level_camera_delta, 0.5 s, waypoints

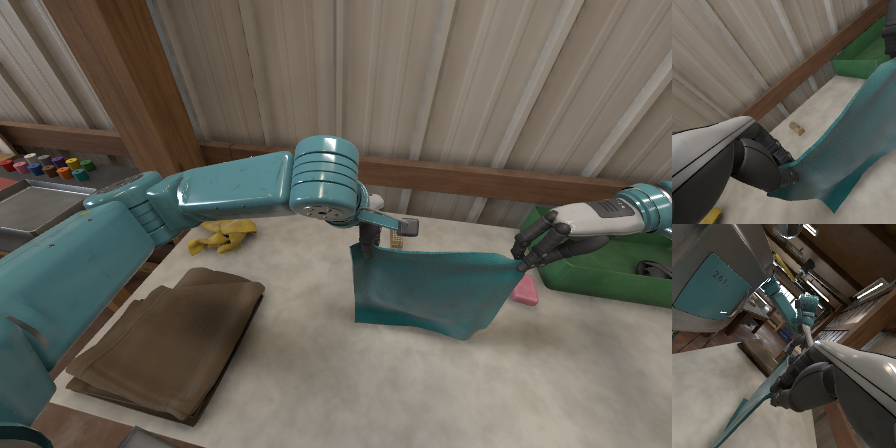R 290 313 258, -43 90 2, -90 -43 4, 0, tips 13 39 125, 22 48 125, 5 44 124. L 60 335 310, 13 99 -5, -31 -1 -95, 0, tips 15 -37 125, 22 -49 125, 4 -49 126. Base. Head 18 42. Camera 580, 0 67 74, 100 0 0

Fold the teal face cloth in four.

R493534470500500500500t503515494i498492497m500499500 L493534472498500504501t501486495i499509496m500505497 E499500
